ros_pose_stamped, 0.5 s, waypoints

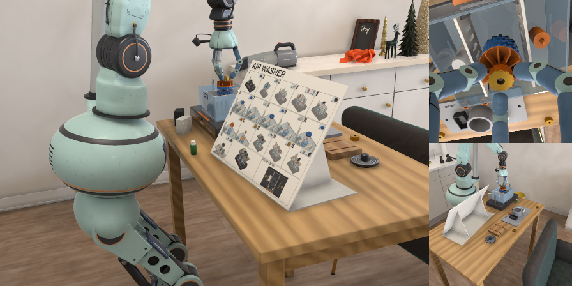R 316 143 185, 0 0 -100, 68 73 1, 33, tips 0 -25 146, 21 12 146, -22 12 146. Base. Camera -182 -1335 496, 28 90 -34, 95 -31 -4
pose: {position: {x: 0.3163, y: 0.1426, z: 0.1852}, orientation: {x: 0.366, y: 0.930, z: 0.003, w: 0.001}}
gripper: {position: 0.0331}
thumb: {thumb_x: 0.0000, thumb_y: -0.0246, thumb_z: 0.1465}
index: {index_x: 0.0212, index_y: 0.0119, index_z: 0.1460}
middle: {middle_x: -0.0216, middle_y: 0.0121, middle_z: 0.1464}
base: {forward: 0.0000, left: 0.0000, turn_left: 0.000}

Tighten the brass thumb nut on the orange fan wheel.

pose: {position: {x: 0.3163, y: 0.1425, z: 0.1853}, orientation: {x: -0.205, y: 0.979, z: 0.000, w: 0.003}}
gripper: {position: 0.0333}
thumb: {thumb_x: 0.0000, thumb_y: -0.0247, thumb_z: 0.1465}
index: {index_x: 0.0211, index_y: 0.0118, index_z: 0.1459}
middle: {middle_x: -0.0212, middle_y: 0.0126, middle_z: 0.1463}
